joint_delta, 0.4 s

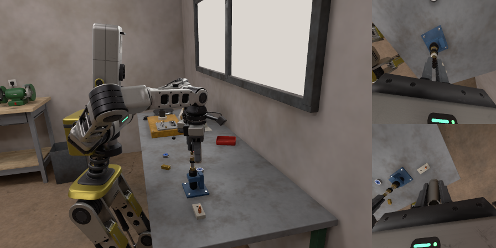R joints 134 39 -125 99 -58 82 -133, 438 -199 288, 0 0 -100, 0 -100 0, 24. L joints 106 23 -97 104 104 -86 150, 393 38 217, 0 0 -100, 94 -34 0, 10. Torso joints 411. Base. Camera 504 -1006 662, -12 95 -30, 99 11 -5

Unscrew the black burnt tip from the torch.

R500500500500500500500476 L494501509498496493422510 B500500500
